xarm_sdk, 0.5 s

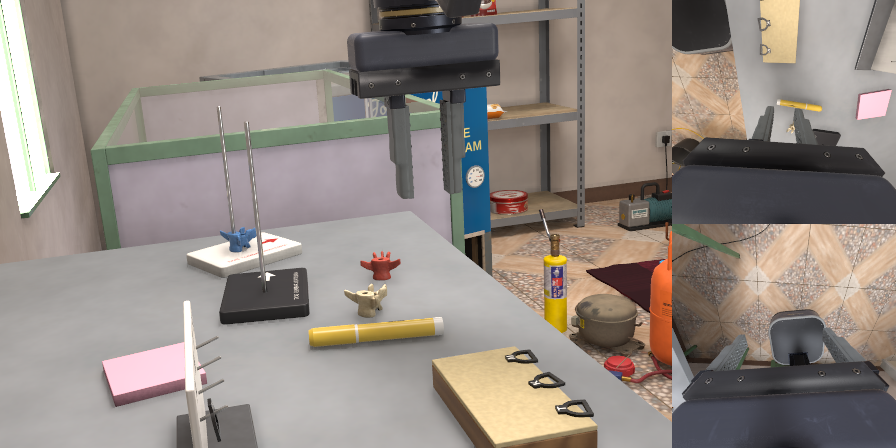R 438 81 131, 0 0 -100, 0 -100 0, 110. L 393 515 154, -1 0 -100, 21 98 0, 28. Camera -180 788 294, 92 -30 -26, -34 -94 -8
right.set_servo_cartesian([438.4, 80.9, 130.9, 179.9, 0.1, 0.0])
right.set_gripper_position(850)
left.set_servo_cartesian([393.3, 515.1, 153.6, 180.0, -0.4, 168.1])
left.set_gripper_position(219)

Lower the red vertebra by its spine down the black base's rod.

left.set_servo_cartesian([514.6, 484.7, 130.0, 180.3, 0.1, 161.2])
